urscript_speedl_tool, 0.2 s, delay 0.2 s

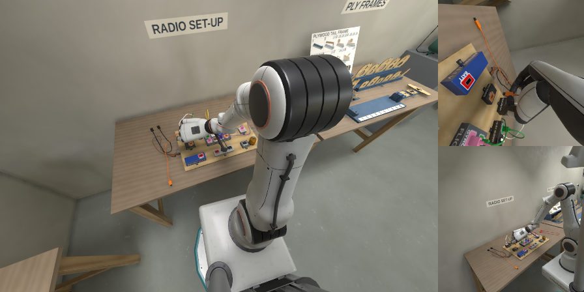R -167 626 517, -32 76 57, -93 -14 -34, 0, tips 25 52 154, 26 81 156, 9 64 88, -14 61 79, -31 60 72. Base. Camera 715, 0 81 58, 100 0 0

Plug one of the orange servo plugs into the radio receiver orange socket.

speedl(in_tool([0.043, -0.013, 0.051, -0.01, -0.03, 0.01]), a=5)
rq_move(255)
set_thumb([0.000, 0.000, 0.000])
set_index([0.000, 0.000, 0.000])
set_middle([0.000, 0.000, 0.006])
set_ring([0.000, 0.000, 0.000])
set_little([0.000, 0.000, 0.000])
set_base([0.000, 0.000, 0.00])
